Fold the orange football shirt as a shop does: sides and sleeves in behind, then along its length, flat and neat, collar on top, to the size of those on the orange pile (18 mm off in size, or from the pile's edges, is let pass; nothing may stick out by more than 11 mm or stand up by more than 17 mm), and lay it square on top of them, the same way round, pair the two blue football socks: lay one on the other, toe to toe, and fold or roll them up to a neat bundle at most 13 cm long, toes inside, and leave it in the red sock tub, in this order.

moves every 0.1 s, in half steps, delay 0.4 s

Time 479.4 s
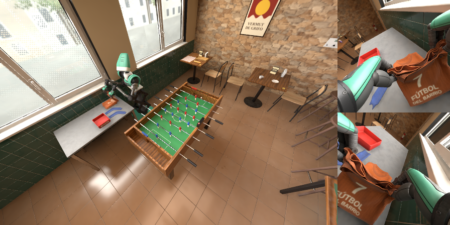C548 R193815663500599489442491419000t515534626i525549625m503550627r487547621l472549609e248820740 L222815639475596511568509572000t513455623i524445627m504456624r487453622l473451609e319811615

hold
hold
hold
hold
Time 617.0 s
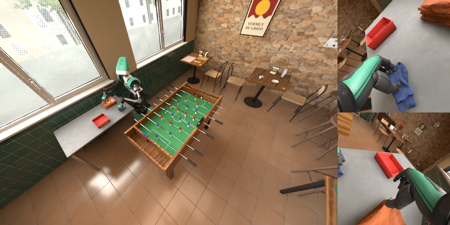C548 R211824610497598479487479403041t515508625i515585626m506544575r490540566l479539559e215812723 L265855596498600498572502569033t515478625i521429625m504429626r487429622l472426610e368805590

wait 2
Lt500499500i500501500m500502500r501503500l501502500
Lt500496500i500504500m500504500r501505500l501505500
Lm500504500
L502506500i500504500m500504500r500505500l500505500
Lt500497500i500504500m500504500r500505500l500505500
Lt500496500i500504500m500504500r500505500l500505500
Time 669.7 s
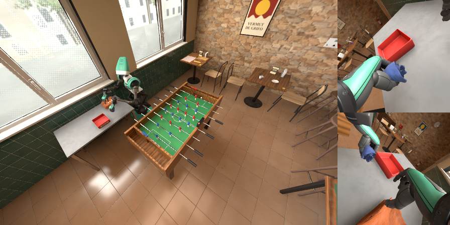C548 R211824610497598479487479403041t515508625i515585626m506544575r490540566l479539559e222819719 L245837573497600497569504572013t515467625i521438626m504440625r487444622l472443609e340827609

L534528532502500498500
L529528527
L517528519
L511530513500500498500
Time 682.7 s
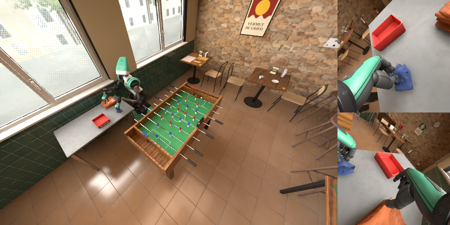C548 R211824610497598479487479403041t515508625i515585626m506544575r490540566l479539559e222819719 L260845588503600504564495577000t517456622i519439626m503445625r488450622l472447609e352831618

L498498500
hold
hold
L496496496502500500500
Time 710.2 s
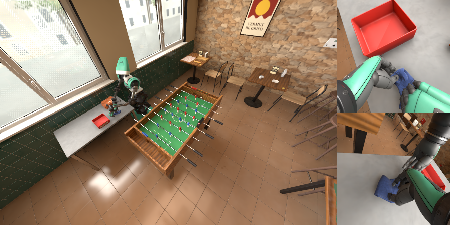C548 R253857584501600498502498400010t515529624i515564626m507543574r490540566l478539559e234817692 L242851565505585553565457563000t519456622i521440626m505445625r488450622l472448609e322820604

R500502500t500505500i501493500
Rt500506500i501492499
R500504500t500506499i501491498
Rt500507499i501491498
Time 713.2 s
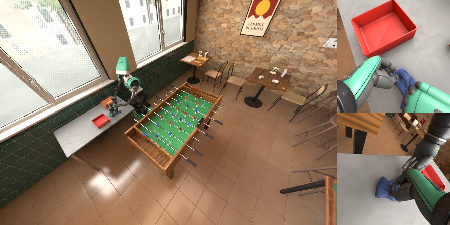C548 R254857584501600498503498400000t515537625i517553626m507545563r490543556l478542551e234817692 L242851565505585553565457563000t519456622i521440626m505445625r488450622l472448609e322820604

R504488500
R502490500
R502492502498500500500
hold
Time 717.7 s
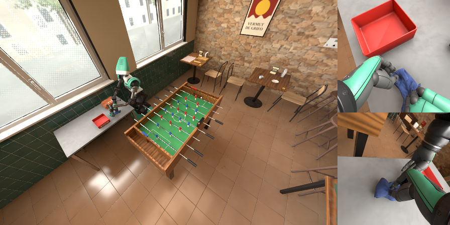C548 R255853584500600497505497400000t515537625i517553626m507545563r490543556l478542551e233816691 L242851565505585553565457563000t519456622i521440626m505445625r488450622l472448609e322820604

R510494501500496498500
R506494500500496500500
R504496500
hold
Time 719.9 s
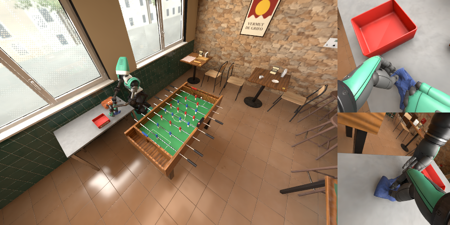C548 R254856584500600498502498400000t515537625i517553626m507545563r490543556l478542551e234817691 L242851565505585553565457563000t519456622i521440626m505445625r488450622l472448609e322820604

Rt501501498i500503499m500499507r500499504l501499503
Rt500490499i498517500m500499507r500496507l501497506
Rt500488500i498515499m500500506r500498508l501498507
Rt500488500i498515499m500501504
Ri499505499m500500502
Rt500499500i500501500m500500502l500500501
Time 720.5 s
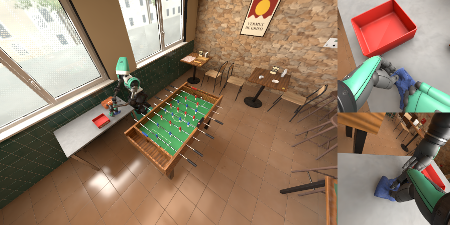C548 R254857584500600498502498400000t515535624i517557626m507544569r490541560l479540554e234817691 L242851565505585553565457563000t519456622i521440626m505445625r488450622l472448609e322820604

Rt500504500i500501500m500499502r500500501
Rt501510499i501496500m500500501r500500499
Rt501516497i501489498m500500498r500500497l501501498
Rt501518495i502484496m500500497
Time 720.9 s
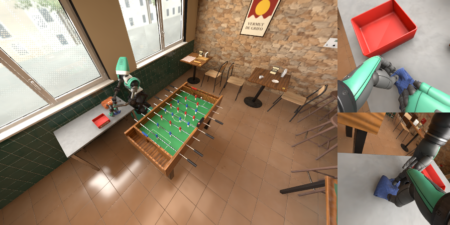C548 R254857584500600498502498400017t515525624i515570625m507544572r490540565l479539559e234817691 L242851565505585553565457563000t519456622i521440626m505445625r488450622l472448609e322820604

Rt501512497i502489497m500500497r500500497l501500497
Rt500503499i500497499m500500497r500500497l500500498
Rt500499501i500500501m500500497l500500498
Rt499498501i499502501m500500497r500500497l500500498
Rt500498501m500500497r500501498l500501498
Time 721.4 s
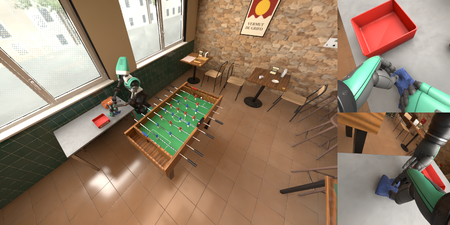C548 R254857584500600498502498400000t516539621i516560623m507544571r490540563l479540557e234817691 L242851565505585553565457563000t519456622i521440626m505445625r488450622l472448609e322820604

Rt499498501i499502501m500500499
R502494500m500500501r500501501l500501500
R502490500t500498501i500502501m499500503r500500502l500500502
R502486500m499500503r500500503
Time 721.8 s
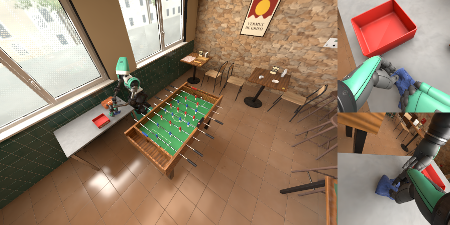C548 R254857584500600498502498400001t516537623i516562624m507544567r490540560l479540554e234817691 L242851565505585553565457563000t519456622i521440626m505445625r488450622l472448609e322820604

R502484500m500500503r500500503l501499502
R502484500m500500503l501499502
R502488500t500494500r500500502l500500502
R502492500t499491500i499503500m500500502r500500502l500500502
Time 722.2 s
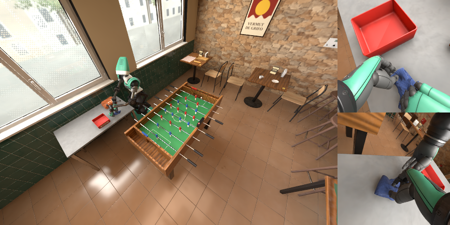C548 R254855584500600498502498400004t515535624i516565625m506544569r490541561l478540555e234817691 L242851565505585553565457563000t519456622i521440626m505445625r488450622l472448609e322820604

Rm500500502l500500502
Rt500495500m500500502r500500502
Ri500501500m500500502
Rt500504500i500496500r500499501
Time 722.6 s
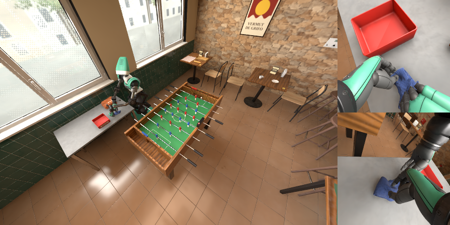C548 R254853584500600498502498400007t515532624i516565625m506543571r490541563l479540557e234816691 L242851565505585553565457563000t519456622i521440626m505445625r488450622l472448609e322820604

R500502500t501505500i501495499
R498506500t500500501i500499500
R498508500t500499500i500499500
R498510500t500506498i500493498m500500499r500500499
R498510500t500501500i500499500m499500500r499500500
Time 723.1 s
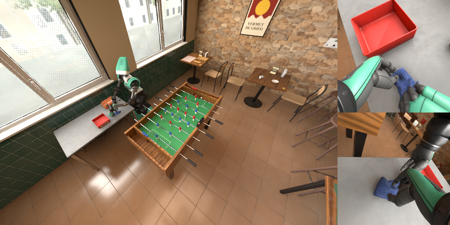C548 R254852584500600498502498400012t515527624i515566626m506543574r490540566l479540559e234816691 L242851565505585553565457563000t519456622i521440626m505445625r488450622l472448609e322820604

R496510500t501507498i501494498m500500499r500500499
R498508500t500497501i500504501
R498506500t500501500i500499500m500500501r500500501
Rt500504499i500496499m500500499r500501499l500500499
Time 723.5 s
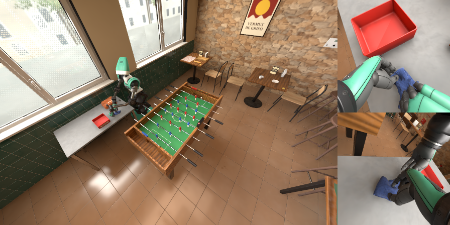C548 R254854584500600498502498400006t515531623i516561624m506543574r490540565l479540559e234816691 L242851565505585553565457563000t519456622i521440626m505445625r488450622l472448609e322820604

Rt501511497i501489497m500500497r500500497l500500497
Rt501509498i501491498l501500497
Rt500504499i500496499m500500497r500500497
Rt500502500i500498500m500500497r500500497l501501498
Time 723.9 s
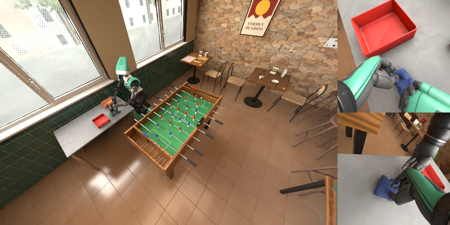C548 R253856584500600498502498400006t515531624i516562625m506543573r490540565l479540559e234817691 L242851565505585553565457563000t519456622i521440626m505445625r488450622l472448609e322820604

Rm500500497l500500498
Rt500508498i501492498m500500497r500500497l500500498
Rt501516495i502485494m500500497l500500498
Ri503485494m500500497r500501498l500501498
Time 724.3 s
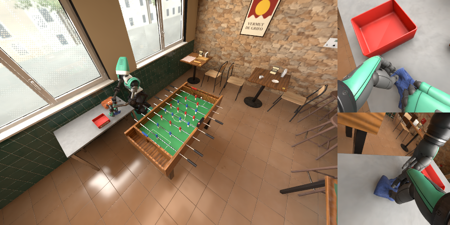C548 R253856583500600498502498400000t516536623i516556624m506544570r490540562l479540556e234817691 L242851565505585553565457563000t519456622i521440626m505445625r488450622l472448609e322820604

Rt501516494i503485494m500500497r500501498l500501498
Rt501516494i503484494
Ri502484493m500501498r499501498l500501498
Rt501517494
Ri503483493r499501499
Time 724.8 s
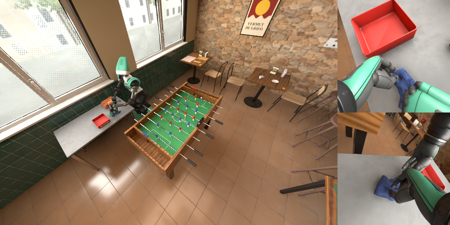C548 R253856583500600498502498400000t516537623i516555624m507544565r491540558l479541553e234817691 L242851565505585553565457563000t519456622i521440626m505445625r488450622l472448609e322820604

Rr500502499
hold
Rt501518493
hold
Ri501482492
R502498502
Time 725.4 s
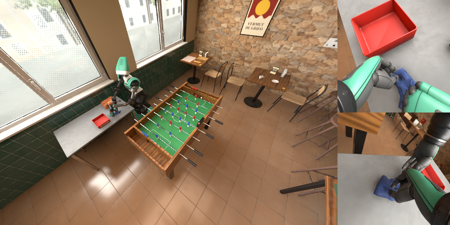C548 R253856583500600498502498400000t517538624i518555625m507545563r490543556l478542551e234817691 L242851565505585553565457563000t519456622i521440626m505445625r488450622l472448609e322820604

R502494502
R502492500498498500500
R504488500
R506488500498498500500
R506488500498498500500
R508490500498496500500
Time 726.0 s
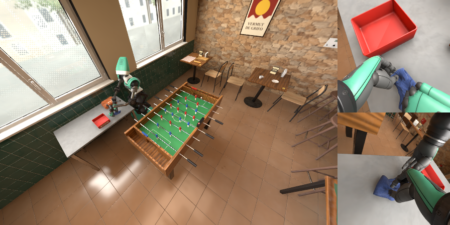C548 R254855584500600498503498400000t517538624i518555625m507545563r490543556l478542551e234817691 L242851565505585553565457563000t519456622i521440626m505445625r488450622l472448609e322820604

R510492501500494500500
R512494501500494500500
R512494501500496500500
R512494501500496500500
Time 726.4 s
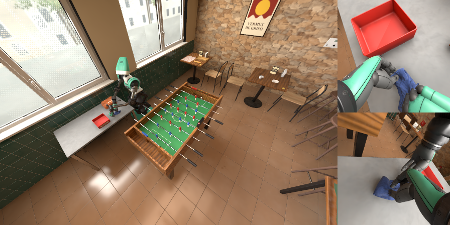C548 R255853584500600496505496400000t517538624i518555625m507545563r490543556l478542551e234817691 L242851565505585553565457563000t519456622i521440626m505445625r488450622l472448609e322820604

R510496501500496500500
R506498500
hold
R502500502
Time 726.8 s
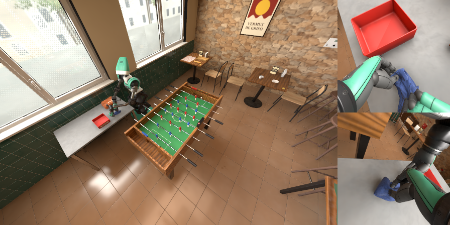C548 R257852584500600496508496400000t517538624i518555625m507545563r490543556l478542551e234816691 L242851565505585553565457563000t519456622i521440626m505445625r488450622l472448609e322820604

hold
hold
hold
Rt500515495i500485494
Rt500511497i500489496
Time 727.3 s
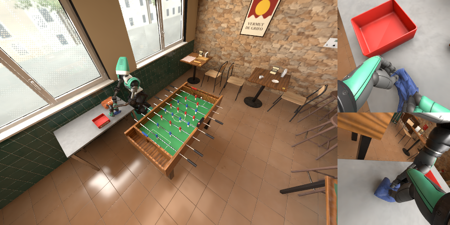C548 R258851584500600496509496400000t517538624i518555625m507545563r490543556l478542551e234816691 L242851565505585553565457563000t519456622i521440626m505445625r488450622l472448609e322820604

Rt500508498i500492497
Rt500506498i501493498
Rt500504499i501495499m500500501r500500501l500500501
Rt500503499i501496499m500500502r500499502l501499502
Rm500499503r500499503l501499503
Rt500503499i500497499m500499504r500499504l501499503
Rt500502499m500499504r500499503l500499503
Rm500500504r500499503
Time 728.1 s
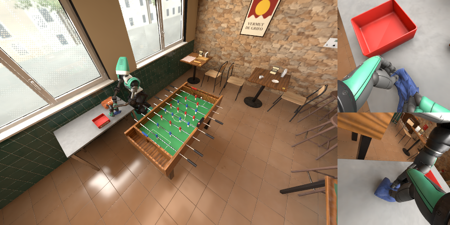C548 R258852584500600496509496400000t515538624i516556625m507545563r490543556l478542551e234816691 L242851565505585553565457563000t519456622i521440626m505445625r488450622l472448609e322820604

Rt500502500i500498500l500499502
Rm500500502r500499502
Rt500502500l501500502
R500498500500498500500m500500501r500500502
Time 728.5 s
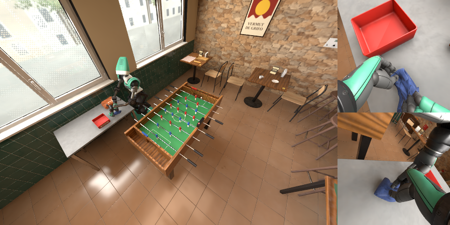C548 R258852584500600496509496400000t515537624i516556625m507543568r490541560l479540555e234816691 L242851565505585553565457563000t519456622i521440626m505445625r488450622l472448609e322820604

R502498500t500503499i500497499m500500501
R504496500500498500500
R506496500500496500500
R508494500m500500501
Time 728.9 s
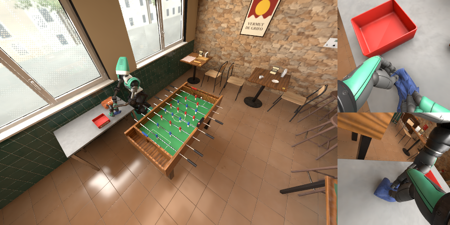C548 R258851584500600496510496401000t515537625i516556626m507543570r490540563l479540557e234816691 L242851565505585553565457563000t519456622i521440626m505445625r488450622l472448609e322820604

R508496500500496500500
R506496500
R506496498500496500500
R506496500
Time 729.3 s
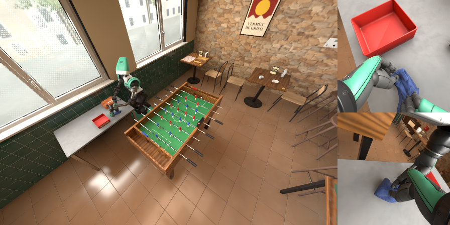C548 R259851584500600496512496401000t515537624i516556626m507543571r490541564l479540557e234816691 L242851565505585553565457563000t519456622i521440626m505445625r488450622l472448609e322820604

R504496500
hold
hold
hold
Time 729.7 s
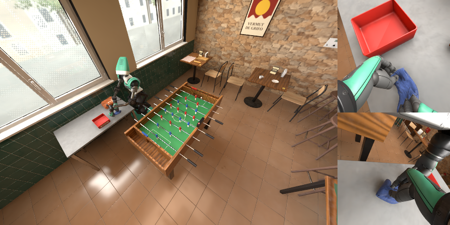C548 R261850584500600496514496401000t515537624i516556626m507543572r490541564l479540557e234816690 L242851565505585553565457563000t519456622i521440626m505445625r488450622l472448609e322820604

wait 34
R504500500502498500500t501504499i501496499
R506500500t500506498i501494498m500500498r500500499l500500499
R510500499500498500500i501493498m500500497r500500497l500500498
R512500499500498498500t500507498
R512500499500496498500m500500497r500500497l500500498
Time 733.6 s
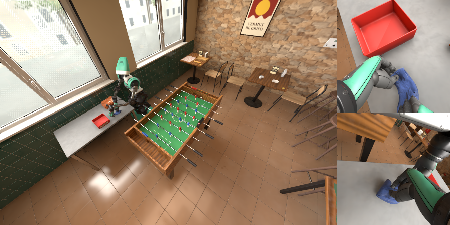C548 R261850584500600497515497401000t515537624i516556626m507543572r490541564l479540557e234816690 L242851565505585553565457563000t519456622i521440626m505445625r488450622l472448609e322820604

R510500499500496500500r499501498l500501498
R506502498m500501498
R504504498
R502506498m500500499
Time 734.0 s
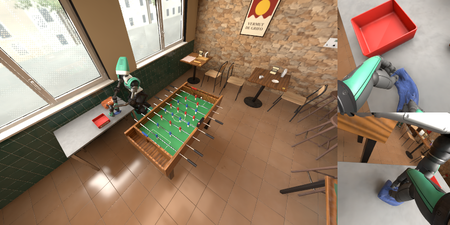C548 R263850583501600497517497401000t515537624i516555626m507543569r490541561l479540555e235816689 L242851565505585553565457563000t519456622i521440626m505445625r488450622l472448609e322820604

R502508498r500500499
R502510498
R502512498
R500514500
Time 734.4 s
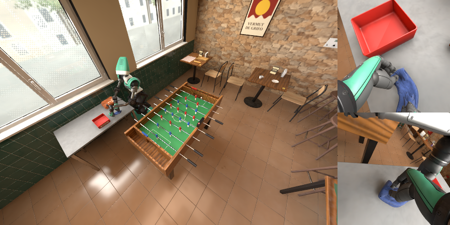C548 R264851583501600497518497402000t515538624i516555626m507544567r490542560l478541554e235816688 L242851565505585553565457563000t519456622i521440626m505445625r488450622l472448609e322820604

R500512500
R500510500
R502508500
hold
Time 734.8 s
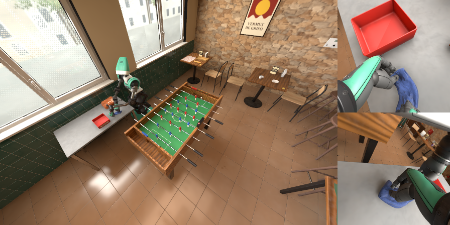C548 R265854583501600497518497402000t515538624i516555626m507544567r490541559l478541554e236816688 L242851565505585553565457563000t519456622i521440626m505445625r488450622l472448609e322820604

hold
hold
hold
R500500500t500506498
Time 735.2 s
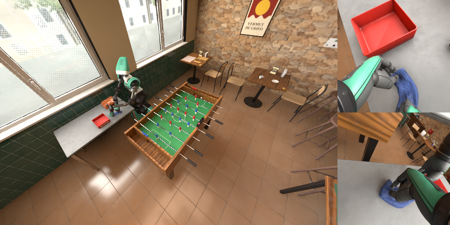C548 R265855583501600497518497402000t515538624i516555626m507544567r490541559l478541554e237817689 L242851565505585553565457563000t519456622i521440626m505445625r488450622l472448609e322820604

R500502500t500501499i500499499m500500501r500500502l501499501
Rt500493500i500508500m500500502l500500502
R500502500t500487500i499514500m500498505r500499506l501498504
Rt500486500i499515500
Rt500491500i499509500m500499504r500499505l501499503
Rr500500502l500500502
hold
Rm499501501
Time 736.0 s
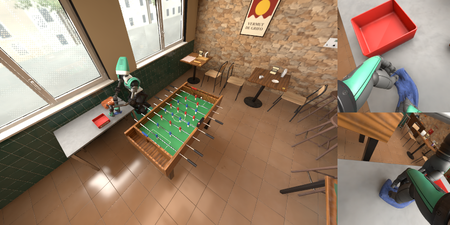C548 R265856582501600497518497402009t515529624i516564626m507543570r490541563l479539557e237817689 L242851565505585553565457563000t519456622i521440626m505445625r488450622l472448609e322820604

Rm499501501
hold
Rm500501501
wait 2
R500490502498500500500
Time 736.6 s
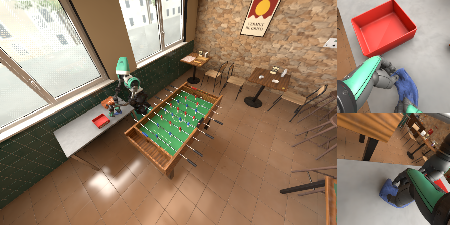C548 R265856582501600497518497402019t515523624i515570626m506543573r490540566l479539559e237817689 L242851565505585553565457563000t519456622i521440626m505445625r488450622l472448609e322820604

R500482504496500500500
R500476506494502500500
R497472510494504500500
R495472514494506500500
R491474520492508500500
R485474527490510499500
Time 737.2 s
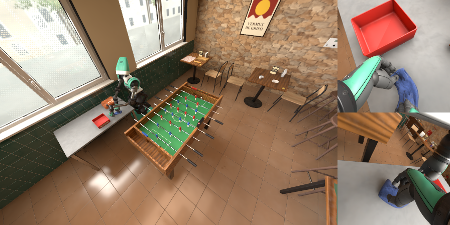C548 R265853583501600494517494402019t515523624i515571626m506544574r490540566l479539559e236817690 L242851565505585553565457563000t519456622i521440626m505445625r488450622l472448609e322820604

R480474535490510499500
R476478539490512497500
R474478537492512498500
R474480535494510500500
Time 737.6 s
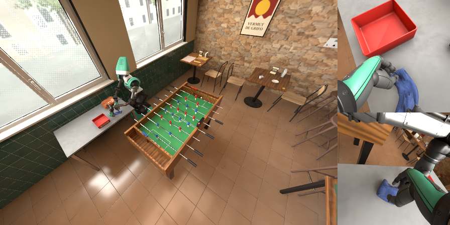C548 R263847587501599488511488401019t515523624i515571626m506544574r490540566l479539559e234819696 L242851564505585553565457563000t519456622i521440626m505445625r488450622l472448609e322820604

R474480531494510502500
R475482529494508500500
R477484527496508500500
R477488525496508500500e484498529
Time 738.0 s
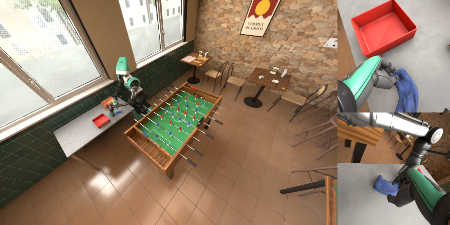C548 R257842594501598482503482402019t515523624i515571626m506544574r490540566l479539559e231822705 L242851565505585553565457563000t519456622i521440626m505445625r488450622l472448609e322820604

R479488521496506502500
R481492517496504502500
R485494513498504500500
R492496508
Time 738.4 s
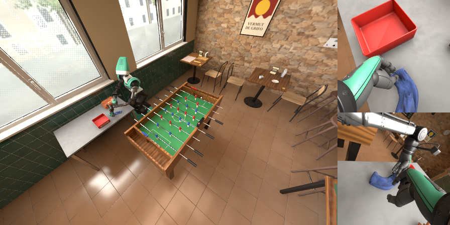C548 R252839600499597478497478403019t515523624i515571626m506544574r490540566l479539559e228822712 L242851565505585553565457563000t519456622i521440626m505445625r488450622l472448609e322820604

R498498504
hold
hold
hold
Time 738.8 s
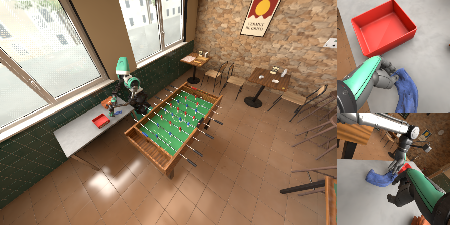C548 R249837603499597476494476403019t515523624i515571626m506544574r490540566l479539559e227822716 L242851565505585553565457563000t519456622i521440626m505445625r488450622l472448609e322820604

Re522514501
Re544528500
Re554532499
Re542524498
hold
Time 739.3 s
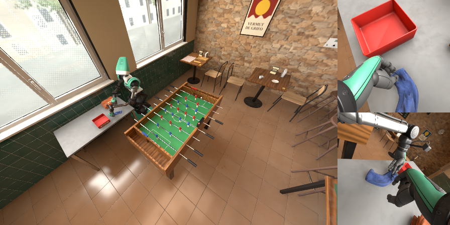C548 R248837603498597476494476403019t515523624i515571626m506544574r490540566l479539559e228823716 L242851565505585553565457563000t519456622i521440626m505445625r488450622l472448609e322820604

hold
hold
hold
R487492511498502500500t500495500i500505500
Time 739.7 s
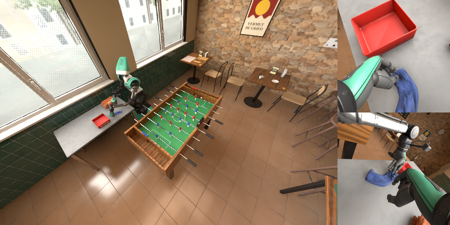C548 R249837603499597476494476403019t515523624i515571626m506544574r490540566l479539559e237828716 L242851565505585553565457563000t519456622i521440626m505445625r488450622l472448609e322820604

R473486521498504500500t500490500i500510500
R459480528498506500500t500486500i500514500
R448476531498506500500t500489500
R438474531500506500500
R431472527500506500500
